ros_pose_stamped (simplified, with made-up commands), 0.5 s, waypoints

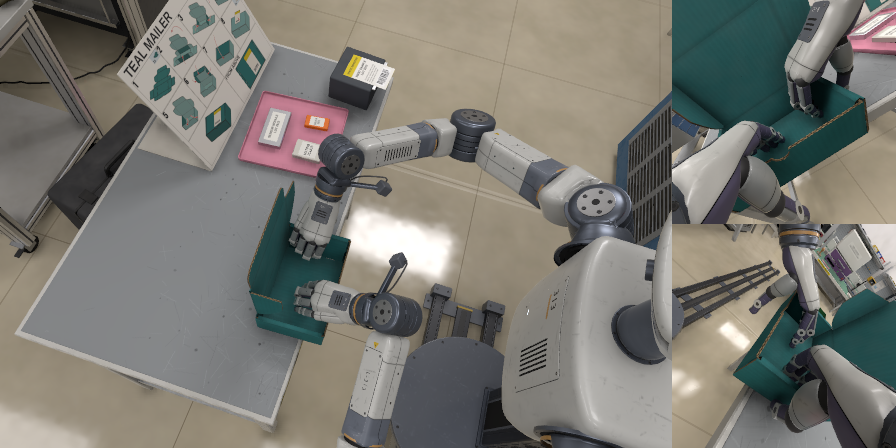R 540 -134 22, 13 1 -99, -3 100 0, 25, tips 16 29 123, 21 69 125, 4 69 125, -13 68 122, -28 67 109. L 478 -23 12, 12 -14 -98, -99 1 -13, 92, tips 15 6 124, 21 -100 126, 4 -101 125, -12 -101 122, -28 -99 105. Base. Camera 435 288 994, 7 -44 -89, -95 -30 7
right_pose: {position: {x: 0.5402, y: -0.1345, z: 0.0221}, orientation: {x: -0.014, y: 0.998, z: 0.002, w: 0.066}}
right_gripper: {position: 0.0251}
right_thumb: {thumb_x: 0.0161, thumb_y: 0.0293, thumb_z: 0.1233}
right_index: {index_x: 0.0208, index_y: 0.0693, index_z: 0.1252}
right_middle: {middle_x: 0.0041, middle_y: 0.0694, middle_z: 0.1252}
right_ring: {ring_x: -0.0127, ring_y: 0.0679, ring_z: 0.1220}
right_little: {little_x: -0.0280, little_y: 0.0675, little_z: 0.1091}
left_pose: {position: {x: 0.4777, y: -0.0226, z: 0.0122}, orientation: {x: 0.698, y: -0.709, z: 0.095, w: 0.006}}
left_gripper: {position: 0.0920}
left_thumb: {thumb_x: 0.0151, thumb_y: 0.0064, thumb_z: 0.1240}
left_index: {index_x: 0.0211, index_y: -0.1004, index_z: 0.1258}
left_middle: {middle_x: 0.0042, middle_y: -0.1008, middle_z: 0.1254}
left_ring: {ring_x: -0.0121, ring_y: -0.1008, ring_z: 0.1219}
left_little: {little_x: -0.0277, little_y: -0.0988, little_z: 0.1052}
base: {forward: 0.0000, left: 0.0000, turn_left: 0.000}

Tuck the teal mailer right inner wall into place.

right_pose: {position: {x: 0.5431, y: -0.1377, z: 0.0244}, orientation: {x: -0.013, y: 0.998, z: 0.002, w: 0.064}}
right_gripper: {position: 0.0072}
right_thumb: {thumb_x: 0.0170, thumb_y: 0.0415, thumb_z: 0.1200}
right_index: {index_x: 0.0210, index_y: 0.0590, index_z: 0.1228}
right_middle: {middle_x: 0.0041, middle_y: 0.0624, middle_z: 0.1241}
right_ring: {ring_x: -0.0127, ring_y: 0.0649, ring_z: 0.1210}
right_little: {little_x: -0.0280, little_y: 0.0645, little_z: 0.1091}
left_pose: {position: {x: 0.4780, y: -0.0219, z: -0.0011}, orientation: {x: 0.700, y: -0.709, z: 0.075, w: 0.025}}
left_gripper: {position: 0.0906}
left_thumb: {thumb_x: 0.0151, thumb_y: 0.0065, thumb_z: 0.1240}
left_middle: {middle_x: 0.0031, middle_y: -0.0976, middle_z: 0.1273}
left_ring: {ring_x: -0.0121, ring_y: -0.1009, ring_z: 0.1219}
left_little: {little_x: -0.0279, little_y: -0.1005, little_z: 0.1049}
base: {forward: 0.0000, left: -0.0001, turn_left: 0.000}
